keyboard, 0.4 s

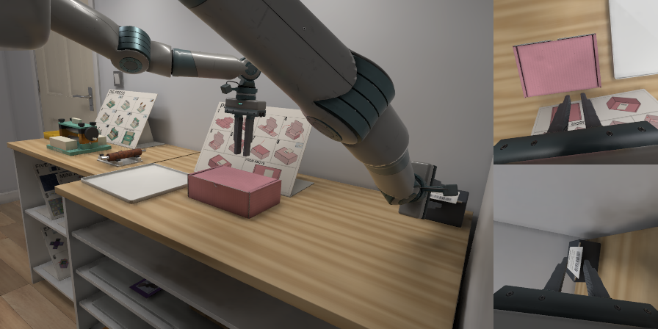R 517 289 832, 73 29 61, -18 95 -24, 39. L -6 240 1054, -3 100 -4, -80 0 61, 26. Base. Camera 375, 1 26 97, 100 -4 0

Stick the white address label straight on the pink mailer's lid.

R> s1 x39
